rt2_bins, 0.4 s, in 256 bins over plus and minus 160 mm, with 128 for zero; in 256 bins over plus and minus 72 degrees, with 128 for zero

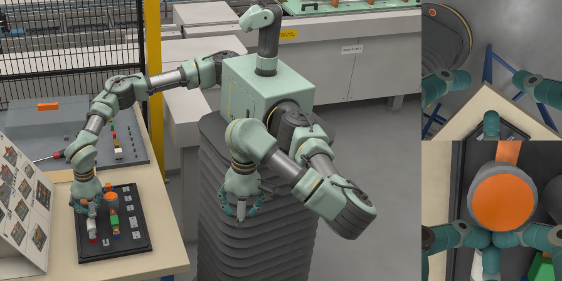R 587 -74 907, -1 0 -100, -87 50 1, 4, tips 0 -10 133, 9 4 133, -9 5 132. L 300 371 1159, 0 0 -100, 50 87 0, 47, tips 0 32 146, 27 -16 146, -27 -16 147. Base. Camera 805 1203 2027, -37 -74 -56, -90 43 3

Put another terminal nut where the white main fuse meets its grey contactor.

0 128 128 126 128 128 128 255 128 130 127 127 128 127 129 127 127 128 128 128 128 128 128 171 128 128 128 128 128 128 128 128 128 128 128 128
